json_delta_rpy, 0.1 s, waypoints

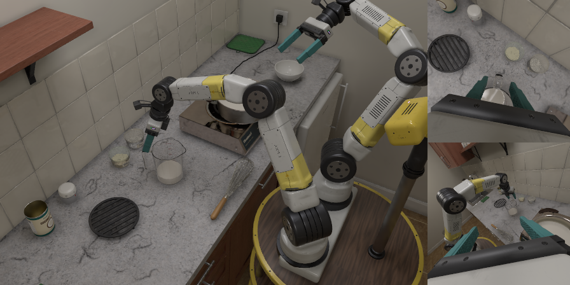R 345 -272 474, 42 74 -53, 80 -58 -16, 110. L 726 91 169, 31 13 -94, 38 -92 0, 58. Camera -74 961 1205, 38 -64 -67, -86 -51 -1

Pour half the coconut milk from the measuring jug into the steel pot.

{"right": {"position": {"x": 0.3, "y": -0.3, "z": -0.2}, "rotation": {"roll": -0.1, "pitch": -0.1, "yaw": 0.0}}, "left": {"position": {"x": 0.5, "y": -0.6, "z": 0.2}}}
